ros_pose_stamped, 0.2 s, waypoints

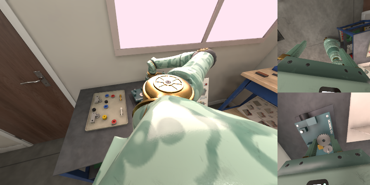R 130 -667 110, 1 1 -100, -56 83 0, 43. L 467 334 424, 1 0 -100, 0 -100 0, 110. Base. Head -74 42. Camera 67 -81 597, 20 -71 -67, -96 -27 0
right_pose: {position: {x: 0.1302, y: -0.6672, z: 0.1101}, orientation: {x: -0.292, y: 0.956, z: 0.003, w: 0.004}}
right_gripper: {position: 0.0426}
left_pose: {position: {x: 0.4667, y: 0.3340, z: 0.4242}, orientation: {x: -1.000, y: 0.000, z: -0.003, w: 0.000}}
left_gripper: {position: 0.1100}
base: {forward: 0.0000, left: 0.0000, turn_left: 0.000}
head: {pan: -1.300, tilt: 0.739}

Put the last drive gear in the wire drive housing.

right_pose: {position: {x: 0.1304, y: -0.6673, z: 0.0987}, orientation: {x: -0.309, y: 0.951, z: 0.003, w: 0.004}}
right_gripper: {position: 0.0326}
left_pose: {position: {x: 0.4664, y: 0.3341, z: 0.4243}, orientation: {x: -1.000, y: 0.000, z: -0.003, w: 0.000}}
base: {forward: 0.0001, left: 0.0000, turn_left: 0.000}
